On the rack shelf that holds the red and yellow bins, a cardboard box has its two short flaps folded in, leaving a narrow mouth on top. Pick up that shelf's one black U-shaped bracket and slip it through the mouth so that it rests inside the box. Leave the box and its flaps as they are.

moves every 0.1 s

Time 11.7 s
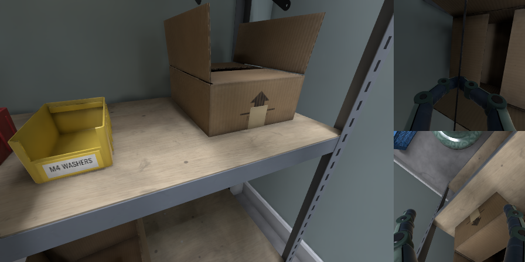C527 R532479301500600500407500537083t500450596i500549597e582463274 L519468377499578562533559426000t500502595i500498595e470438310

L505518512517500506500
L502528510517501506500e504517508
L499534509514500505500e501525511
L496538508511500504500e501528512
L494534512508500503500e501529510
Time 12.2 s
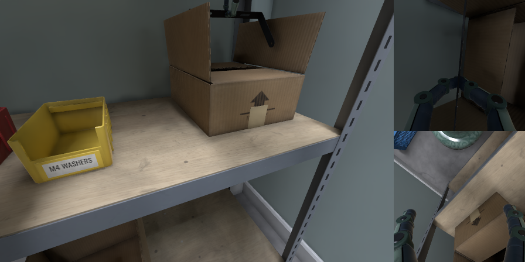C527 R532479301500600500407500537083t500450596i500549597e582462274 L519484384492557581525580446000t500502595i500498595e471447314

L491525518505500502500e505526508
L491520517503500501500e506522506
L496520507
L500521498
L502522491
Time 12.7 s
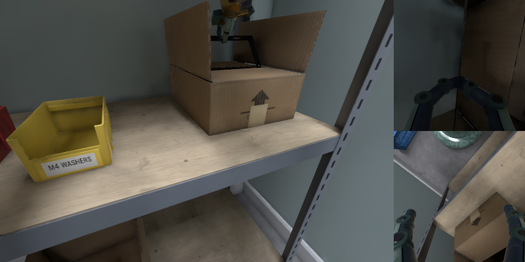C527 R532478301500600500407500537083t500450596i500549597e582462274 L517496390491553584524583450000t500502595i500498595e472456316

L503521489496500498500
L503518491490500496500
L502514493488500495500
L501508495490500496500
L500504497494500498500t500493496i500509495
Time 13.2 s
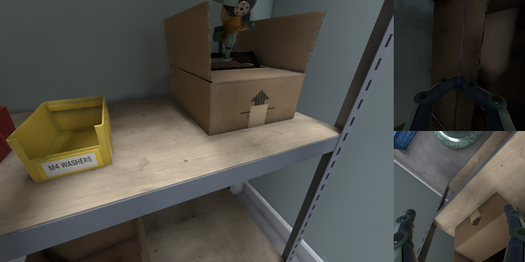C527 R532479301500600500407500537083t500450596i500549597e582462274 L518506386494566575529573438000t500502595i500498595e471460317

L500500498498500499500t500499500i500501500
Lt500502500i500498500
Lt500504500i500496500
Li500496500
hold
